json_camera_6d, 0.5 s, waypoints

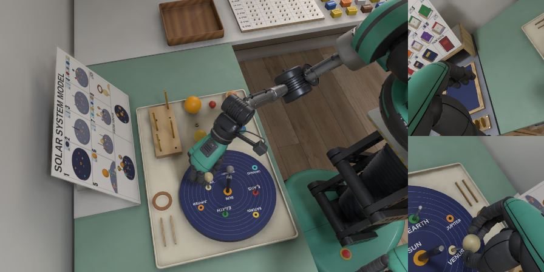R 11 109 894, 2 54 84, -78 53 -33, 22, tips 15 27 124, 24 64 125, 6 64 125, -10 41 61, -21 40 55. L 304 226 552, 1 54 84, 94 -30 18, 96, tips 15 12 123, 21 -106 124, 4 -106 125, -12 -107 122, -28 -104 102. Base. Camera 911, -2 -54 -84
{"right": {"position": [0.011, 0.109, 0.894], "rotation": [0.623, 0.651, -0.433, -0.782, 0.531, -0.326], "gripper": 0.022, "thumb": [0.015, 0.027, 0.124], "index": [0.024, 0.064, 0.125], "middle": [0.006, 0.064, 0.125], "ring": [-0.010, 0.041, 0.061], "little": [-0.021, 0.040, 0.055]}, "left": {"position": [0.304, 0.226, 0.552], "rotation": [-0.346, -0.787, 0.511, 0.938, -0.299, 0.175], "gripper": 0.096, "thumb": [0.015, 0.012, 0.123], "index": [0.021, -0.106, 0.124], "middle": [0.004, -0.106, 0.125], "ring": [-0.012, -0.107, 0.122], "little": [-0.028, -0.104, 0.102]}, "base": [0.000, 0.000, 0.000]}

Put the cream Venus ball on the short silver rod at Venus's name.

{"right": {"position": [0.010, 0.114, 0.900], "rotation": [0.623, 0.652, -0.433, -0.782, 0.530, -0.327], "gripper": 0.007, "thumb": [0.016, 0.032, 0.123], "index": [0.024, 0.063, 0.125], "middle": [0.006, 0.062, 0.125], "ring": [-0.010, 0.041, 0.061], "little": [-0.021, 0.040, 0.055]}, "left": {"position": [0.304, 0.226, 0.552], "rotation": [-0.346, -0.787, 0.511, 0.938, -0.299, 0.175], "gripper": 0.096, "thumb": [0.015, 0.012, 0.123], "index": [0.021, -0.106, 0.124], "middle": [0.004, -0.106, 0.125], "ring": [-0.012, -0.107, 0.122], "little": [-0.028, -0.104, 0.102]}, "base": [0.000, 0.000, 0.000]}
